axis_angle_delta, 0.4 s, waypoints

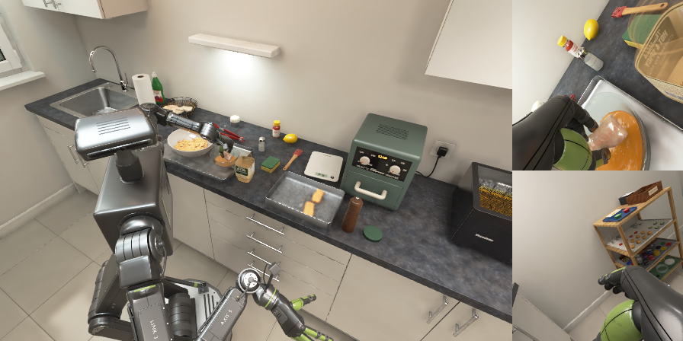R 487 -419 110, 90 -4 -43, -4 -100 0, 96, tips 15 -12 123, 21 106 124, 4 106 126, -13 107 121, -27 101 104. L 352 468 64, -11 17 -98, -85 -52 0, 7, tips 15 -32 125, 15 -65 126, 7 -43 72, -10 -41 64, -21 -40 58. Base. Camera 233 -702 911, 18 75 -63, 97 -23 1

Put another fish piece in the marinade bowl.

right position: 0.0 0.0 0.0; thumb: 0.0 -0.1 0.0; index: 0.0 0.0 0.0; middle: 0.0 0.0 0.0; ring: 0.0 -0.1 0.0; little: -0.1 0.3 -0.2
left position: 0.1 -0.1 -3.4; rotation: -0.20 -0.98 0.01 0.2; gripper: 0.0; thumb: 0.0 -0.5 -0.1; index: 0.0 0.4 -0.1; middle: 0.0 0.0 0.0; ring: 0.0 0.0 0.0; little: 0.0 0.0 0.0
base: 0.0 0.0 0.0
